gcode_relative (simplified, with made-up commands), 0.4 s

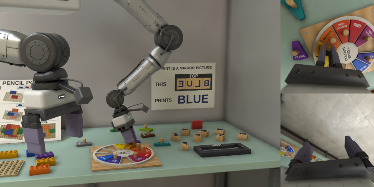R 550 -104 233, 2 6 -100, 45 -89 -5, 94. L 126 324 49, 29 24 -93, 65 -76 0, 13. Base. Camera 1134 -282 413, -83 54 -15, 54 84 -1

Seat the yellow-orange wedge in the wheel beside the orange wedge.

T2 G91 G1 X-0.2 Y0.2 Z-6.2 A0.0 B0.0 C0.0 S0.0
